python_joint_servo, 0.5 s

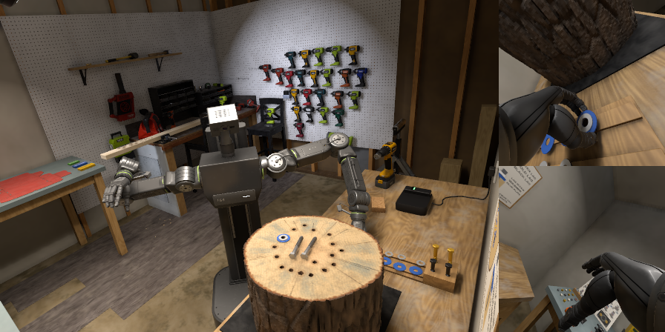R joints 148 103 -103 135 -110 65 -144, 420 -369 1100, 64 0 -77, 77 0 64, 81, tips 13 -10 103, 18 89 104, 3 90 105, -11 90 102, -24 88 86. L joints 45 106 -76 111 114 -25 -35, 371 461 737, 0 -1 -100, -92 39 0, 37, tips 13 -14 105, 20 -63 105, 6 -63 105, -8 -35 49, -18 -34 44. Torso joints 560. Base. Camera 1349 65 1566, -92 2 -38, 7 99 -12
right.servo_j([2.581, 1.793, -1.790, 2.361, -1.926, 1.142, -2.505])
right.gripper.move(0.081)
right.move_thumb(0.013, -0.010, 0.103)
right.move_index(0.018, 0.089, 0.104)
right.move_middle(0.003, 0.090, 0.105)
right.move_ring(-0.011, 0.090, 0.102)
right.move_little(-0.024, 0.088, 0.086)
left.servo_j([0.790, 1.846, -1.322, 1.945, 1.994, -0.431, -0.609])
left.gripper.move(0.037)
left.move_thumb(0.013, -0.014, 0.105)
left.move_index(0.020, -0.063, 0.105)
left.move_middle(0.006, -0.063, 0.105)
left.move_ring(-0.008, -0.035, 0.049)
left.move_little(-0.018, -0.034, 0.044)
torso.move(0.560)
base.move(0.000, 0.000, 0.000)

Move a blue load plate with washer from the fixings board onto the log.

left.servo_j([0.802, 1.958, -0.979, 2.072, 1.923, -0.692, -0.290])
left.gripper.move(0.022)
left.move_thumb(0.013, -0.022, 0.104)
left.move_index(0.020, -0.059, 0.105)
left.move_middle(0.006, -0.059, 0.105)
left.move_little(-0.017, -0.034, 0.045)
